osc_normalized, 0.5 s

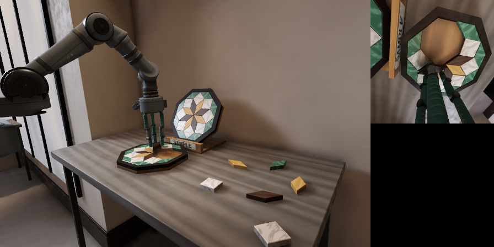R 605 -130 57, 1 0 -100, -51 -86 0, 41. Base. Camera 76 -834 317, 70 68 -21, 69 -72 -6

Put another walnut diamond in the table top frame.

[0.005, -0.003, -0.068, 0.000, 0.000, 0.008, 0.40, 0.000, 0.000, 0.000]
